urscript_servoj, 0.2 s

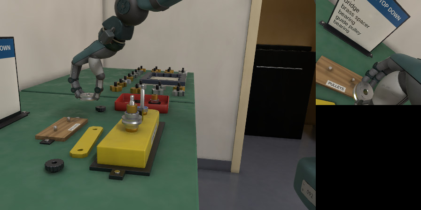R joints 34 21 94 27 0, 570 -331 90, 0 0 -100, 83 -56 1, 34, tips 15 23 124, 24 71 125, 6 73 125. Torso joints 490. Camera 521 344 245, -19 -95 -26, -98 18 4
servoj([0.6002, 0.3682, 1.6487, 0.4738, -0.0016])
rq_move(164)
set_thumb([0.015, 0.023, 0.124])
set_index([0.024, 0.071, 0.125])
set_middle([0.006, 0.073, 0.125])
set_torso([0.490])

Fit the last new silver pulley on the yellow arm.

servoj([0.6284, 0.2183, 1.7694, 0.5106, -0.0010])
rq_move(203)
set_thumb([0.017, 0.042, 0.120])
set_index([0.022, 0.060, 0.123])
set_middle([0.006, 0.065, 0.123])
